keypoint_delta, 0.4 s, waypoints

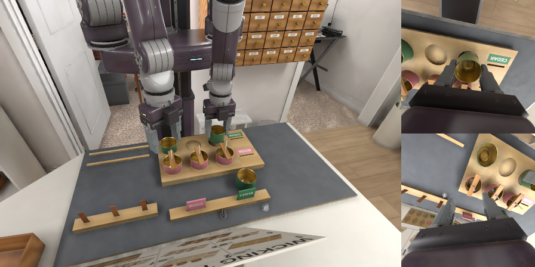R -89 358 421, 1 100 0, 68 -1 73, 64. L 64 438 567, 0 100 1, 97 0 24, 54. Base. Camera 513, 1 62 79, 100 -1 0

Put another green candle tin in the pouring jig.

R500500500 L500513500490501498509501503 B500500500
